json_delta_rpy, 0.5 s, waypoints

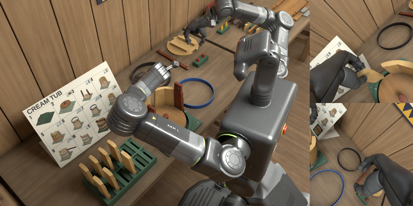R 401 -332 301, 0 0 -100, 99 16 0, 40, tips 15 20 124, 24 74 126, 6 74 125, -10 40 66, -22 39 59. L 481 -25 208, 5 0 -100, -95 32 -4, 10, tips 15 -34 124, 24 -59 125, 6 -59 125, -10 -43 56, -22 -42 51. Base. Camera -66 707 1146, 38 -55 -74, -85 -53 -4

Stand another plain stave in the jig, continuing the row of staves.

{"right": {"position": {"x": -0.3, "y": 1.5, "z": 0.7}, "rotation": {"roll": 0.1, "pitch": -0.2, "yaw": -0.4}, "thumb": {"thumb_x": 0.0, "thumb_y": -0.5, "thumb_z": 0.0}, "ring": {"ring_x": 0.0, "ring_y": 0.0, "ring_z": 0.2}, "little": {"little_x": 0.5, "little_y": 0.0, "little_z": -0.3}}, "left": {"position": {"x": 1.0, "y": -26.9, "z": -7.8}, "rotation": {"roll": -0.2, "pitch": -0.6, "yaw": 8.0}, "grip": 0.00, "thumb": {"thumb_x": 0.1, "thumb_y": -9.3, "thumb_z": -2.6}, "index": {"index_x": -1.1, "index_y": 4.9, "index_z": -0.9}, "middle": {"middle_x": -0.1, "middle_y": 4.9, "middle_z": -1.9}, "ring": {"ring_x": -0.1, "ring_y": -0.2, "ring_z": -0.2}, "little": {"little_x": 0.3, "little_y": 0.0, "little_z": 0.0}}, "base": {"forward": -0.2, "left": -0.1, "turn_left": 0.0}}
